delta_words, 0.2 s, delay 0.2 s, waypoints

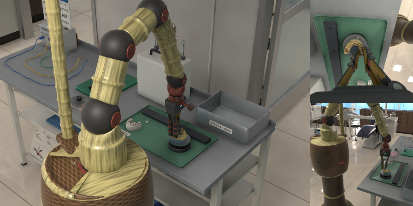R 91 1264 1720, 0 100 -1, -57 -1 -82, 15. Base. Camera 1355, 0 54 84, 100 0 0

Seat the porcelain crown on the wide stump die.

R up 10 away 1 cw 1 open 4 B500499500
